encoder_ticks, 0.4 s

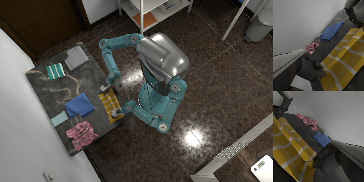R joints 64 46 -79 126 13 -83 82, 503 -164 781, 15 -1 -99, 99 -5 15, 0, tips 15 36 124, 21 51 126, 4 50 125. L joints 60 30 -69 111 18 -72 57, 542 60 782, 15 -4 -99, -94 29 -16, 0, tips 15 -37 124, 21 -50 125, 4 -49 124. Torso joints 209. Base. Camera 620 533 2409, -19 -31 -93, -81 59 -3
2775,2572,1154,3478,2201,1103,2976,0,15,36,124,21,51,126,4,50,125,2731,2390,1266,3313,2248,1224,2692,0,15,-37,124,21,-50,125,4,-49,124,209,0,0,2048

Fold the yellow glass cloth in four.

2795,2562,1175,3445,2315,1098,2936,0,16,47,121,20,43,122,4,47,123,2770,2367,1260,3266,2348,1187,2663,0,16,-48,121,20,-42,122,4,-47,123,208,0,0,2048
